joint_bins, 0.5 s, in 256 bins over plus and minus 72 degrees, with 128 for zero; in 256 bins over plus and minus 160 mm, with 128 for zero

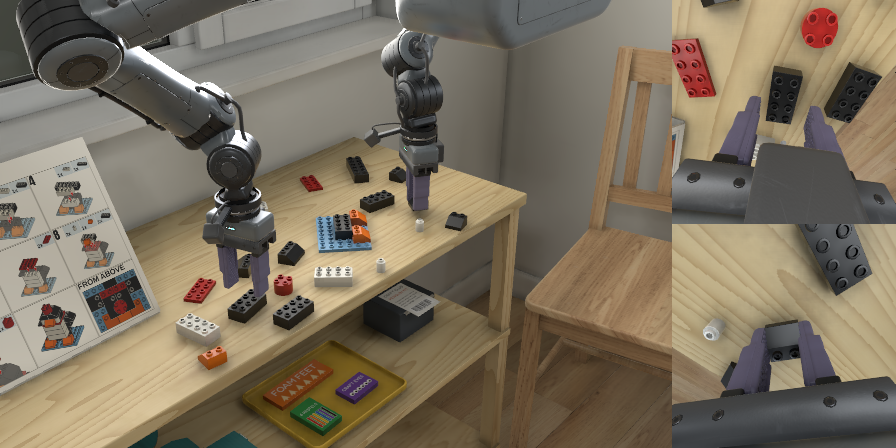R joints 69 31 -125 111 -51 -32 -73, 273 -160 32, 0 0 -100, 83 -55 0, 30. L joints 65 59 -118 118 -50 -33 66, 258 283 55, -1 1 -100, -96 -26 0, 46. Torso joints 497. Base. Camera -604 937 719, 63 -62 -47, -72 -70 -3

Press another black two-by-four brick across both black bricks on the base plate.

130 99 143 111 109 141 156 1 128 128 128 128 128 128 128 126 128 128 128 128
